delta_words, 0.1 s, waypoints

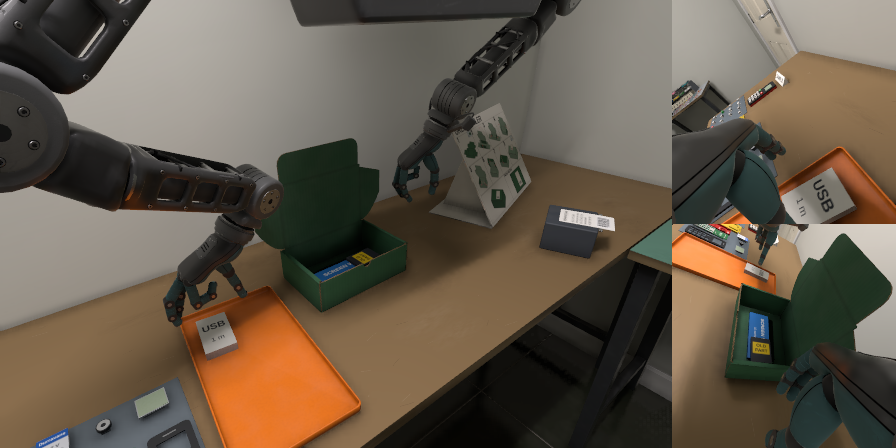R 187 356 833, 18 98 1, -98 18 -10, 42, tips 14 18 124, 23 75 125, 7 75 125, -10 40 66. L -241 423 525, -1 100 0, 85 1 53, 96, tips 15 12 123, 23 -102 125, 6 -105 126, -10 -41 66. Base. Camera 513, -2 46 89, 100 4 0

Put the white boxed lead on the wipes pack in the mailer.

R up 1 tipaway 0 open 1t500500500i500500500m500500500r500500500 L left 5 down 15 away 5 cw 1 close 5t500491502i500502500m500504500r500500499 B500501500
